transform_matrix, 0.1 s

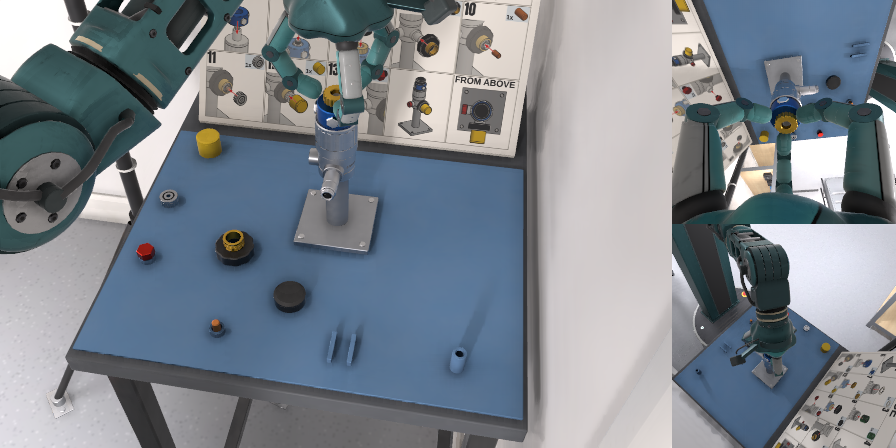R 559 -226 177, 0 0 -100, -82 57 0, 32, tips 0 -24 136, 21 12 136, -21 12 137. Base. Camera 14 -358 613, 65 16 -74, 23 -97 -1
matrix: -0.572 -0.820 0.001 0.559 -0.820 0.572 0.004 -0.226 -0.004 0.001 -1.000 0.177; gripper: 0.032; thumb: 0.000 -0.024 0.136; index: 0.021 0.012 0.136; middle: -0.021 0.012 0.137
base: 0.000 0.000 0.000

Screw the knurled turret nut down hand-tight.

matrix: -0.577 -0.817 0.001 0.559 -0.817 0.577 0.005 -0.226 -0.005 0.002 -1.000 0.177; gripper: 0.022; thumb: 0.000 -0.019 0.137; index: 0.017 0.010 0.137; middle: -0.016 0.009 0.137
